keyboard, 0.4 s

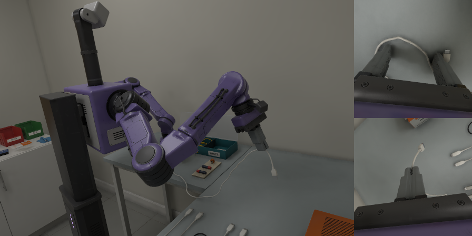R 231 318 715, 35 93 -13, -80 22 -56, 2. L -96 559 1221, 0 100 0, 100 0 6, 80. Base. Camera 573, -3 26 96, 99 12 0

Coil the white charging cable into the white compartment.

R> a5 f9 w5 x2 L> a7 e46
